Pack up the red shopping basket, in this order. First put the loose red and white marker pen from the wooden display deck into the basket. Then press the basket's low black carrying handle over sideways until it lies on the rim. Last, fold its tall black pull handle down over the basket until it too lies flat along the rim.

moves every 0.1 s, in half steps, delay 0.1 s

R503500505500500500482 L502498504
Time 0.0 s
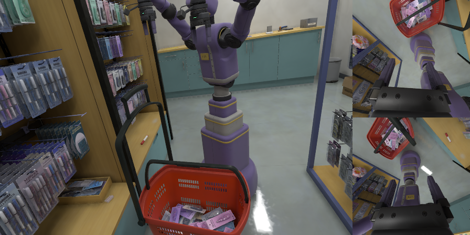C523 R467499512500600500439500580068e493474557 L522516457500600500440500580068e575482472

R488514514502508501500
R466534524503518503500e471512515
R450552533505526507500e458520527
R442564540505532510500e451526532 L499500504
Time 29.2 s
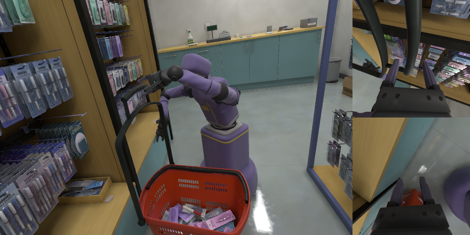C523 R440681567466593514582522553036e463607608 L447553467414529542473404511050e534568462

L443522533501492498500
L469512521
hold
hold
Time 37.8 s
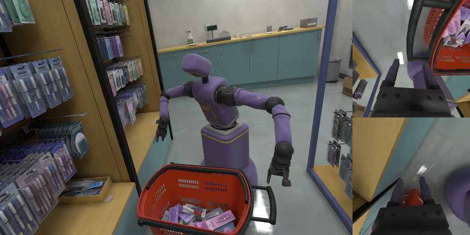C523 R440680567466593514582522553036e463607608 L584672421491599510406488532051e599596463

hold
hold
hold
hold
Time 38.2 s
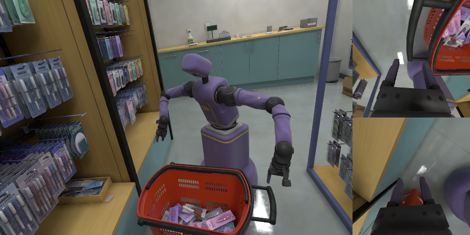C523 R440680567466593514582522553036e463607608 L584672421491599510406488532051e599596463

done
